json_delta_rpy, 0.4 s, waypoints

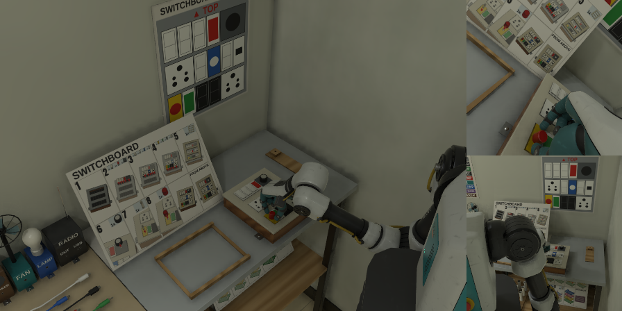R 430 -323 74, 2 0 -100, 89 -45 2, 11, tips 15 28 124, 16 65 125, 6 44 72, -10 40 64, -22 40 58. Base. Camera 237 612 1051, 25 -74 -63, -95 -32 0

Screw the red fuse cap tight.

{"arm": {"position": {"x": -0.3, "y": -0.2, "z": 12.5}, "grip": 0.31, "thumb": {"thumb_x": -0.1, "thumb_y": -13.2, "thumb_z": 0.1}, "index": {"index_x": -0.4, "index_y": 13.9, "index_z": 0.0}, "middle": {"middle_x": 0.0, "middle_y": -0.1, "middle_z": 1.4}, "ring": {"ring_x": -0.1, "ring_y": 0.2, "ring_z": 1.1}, "little": {"little_x": 0.5, "little_y": -0.4, "little_z": 1.9}}, "base": {"forward": 0.0, "left": 0.1, "turn_left": 0.0}}
